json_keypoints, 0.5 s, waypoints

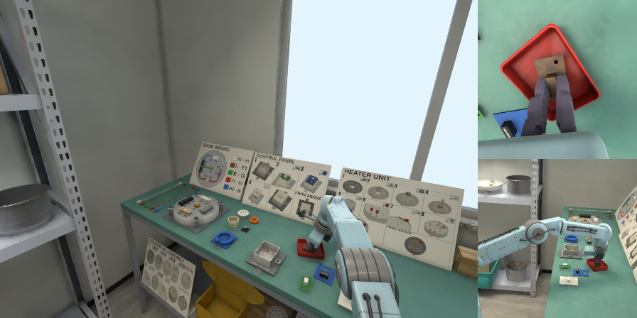R 790 65 883, 13 27 -95, 91 -41 1, 11. Base. Camera 31 204 1474, 93 20 -31, 21 -98 0
{"arm": {"points": [774.9, 32.8, 997.9, 776.1, 71.7, 883.3, 804.3, 59.1, 883.5]}, "base": [0.0, 0.0, 0.000]}

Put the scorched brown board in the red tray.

{"arm": {"points": [774.7, 32.7, 990.1, 781.2, 69.6, 875.7, 799.5, 61.5, 875.9]}}
